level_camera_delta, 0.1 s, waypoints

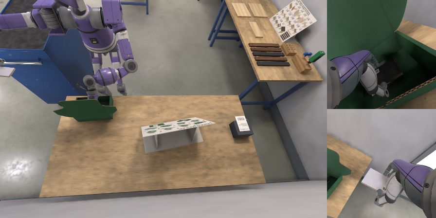R -752 630 489, 8 100 0, -2 0 -100, 30, tips 17 18 107, 15 81 111, 6 45 63, -11 43 55. L -419 1007 482, 0 100 0, -12 0 99, 34, tips 16 -14 109, 15 -80 111, 6 -45 63, -10 -43 56. Base. Camera 1039, 7 89 45, 100 -8 0

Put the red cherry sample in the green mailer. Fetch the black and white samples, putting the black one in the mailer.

R566560499501501500486t500510497i501488497m500500500r500500500 L500469500500500500509t500507511i500491513m500501505r500501505 B500500500
